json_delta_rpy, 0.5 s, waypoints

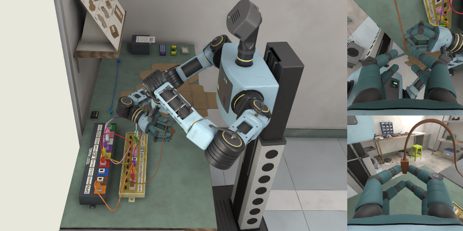R 349 112 177, -76 61 -21, 63 78 0, 10, tips 19 -13 130, 19 12 130, -19 7 128, -19 -5 128. L 355 140 302, -27 -33 -90, 78 -63 0, 28, tips 18 22 132, 19 -22 131, -19 -22 131, -19 22 131. Base. Camera 503 1174 1173, -12 -76 -64, -99 13 4

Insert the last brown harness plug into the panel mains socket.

{"right": {"position": {"x": 0.1, "y": -0.4, "z": -0.1}, "rotation": {"roll": -0.1, "pitch": 0.0, "yaw": 0.0}, "grip": 0.00, "thumb": {"thumb_x": 0.0, "thumb_y": 9.8, "thumb_z": -3.6}, "index": {"index_x": 0.0, "index_y": -15.1, "index_z": -7.0}, "middle": {"middle_x": 0.0, "middle_y": -8.8, "middle_z": -4.4}, "ring": {"ring_x": 0.0, "ring_y": 8.7, "ring_z": -4.4}}, "left": {"position": {"x": -4.4, "y": -7.3, "z": -18.5}, "rotation": {"roll": 0.0, "pitch": 0.0, "yaw": 0.1}, "grip": 0.16, "thumb": {"thumb_x": 0.0, "thumb_y": -6.0, "thumb_z": -2.0}, "index": {"index_x": 0.0, "index_y": 8.0, "index_z": -2.0}, "middle": {"middle_x": 0.0, "middle_y": 8.0, "middle_z": -2.0}, "ring": {"ring_x": 0.0, "ring_y": -7.0, "ring_z": -2.0}}, "base": {"forward": 0.0, "left": -0.2, "turn_left": 0.0}}
